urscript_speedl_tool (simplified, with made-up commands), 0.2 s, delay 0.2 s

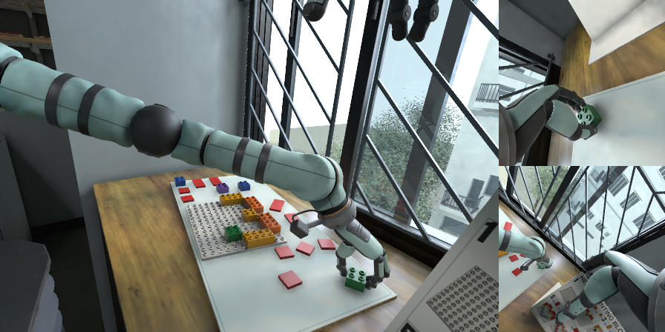R 84 -47 210, 0 100 0, 88 0 48, 81, tips 13 -10 103, 18 89 104, 3 90 105. L 212 328 367, 8 98 16, -89 0 46, 29, tips 13 -19 105, 20 -60 105, 6 -60 105. Camera 356, 2 33 94, 100 -5 0

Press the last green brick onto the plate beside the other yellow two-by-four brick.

right: speedl(in_tool([0.000, 0.000, 0.000, 0.00, 0.00, 0.00]), a=5)
right: rq_move(0)
right: set_thumb([0.000, 0.000, 0.000])
right: set_index([0.000, 0.000, 0.000])
right: set_middle([0.000, 0.000, 0.000])
left: speedl(in_tool([0.000, 0.000, 0.000, 0.00, 0.00, 0.00]), a=5)
left: rq_move(217)
left: set_thumb([0.000, 0.019, 0.004])
left: set_index([0.000, -0.007, 0.004])
left: set_middle([0.000, 0.000, 0.000])
